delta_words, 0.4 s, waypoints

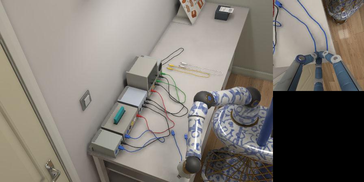R 134 1406 779, -10 92 39, 25 40 -88, 0, tips 0 -5 147, 5 4 147, -5 4 146. Base. Camera 2287, -6 71 70, 100 8 0

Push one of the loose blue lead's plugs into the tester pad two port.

R left 5 up 34 away 76 tipaway 4 cw 2 tipleft 1 open 28t500482499i515508499m485508500 B500500500
